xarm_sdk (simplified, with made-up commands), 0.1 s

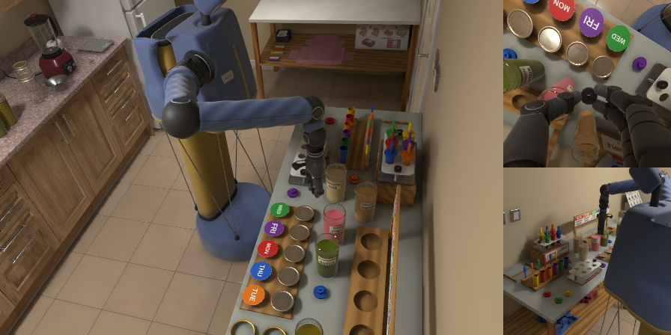R 715 -355 219, 0 -1 -100, -61 79 -1, 18, tips 0 -20 176, 15 21 178, -15 20 178. Base. Camera 1188 -1379 1397, -44 59 -68, 86 50 -11
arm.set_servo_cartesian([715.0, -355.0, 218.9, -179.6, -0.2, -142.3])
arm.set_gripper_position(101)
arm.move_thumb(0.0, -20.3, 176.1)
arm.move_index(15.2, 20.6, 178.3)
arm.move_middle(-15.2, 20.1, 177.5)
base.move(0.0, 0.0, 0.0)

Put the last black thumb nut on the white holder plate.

arm.set_servo_cartesian([691.1, -304.4, 214.3, -180.3, -0.3, -134.8])
arm.set_gripper_position(18)
arm.move_thumb(0.0, -5.8, 170.4)
arm.move_index(15.2, 7.8, 174.2)
arm.move_middle(-15.2, 9.3, 173.7)
base.move(0.1, -0.3, 0.0)
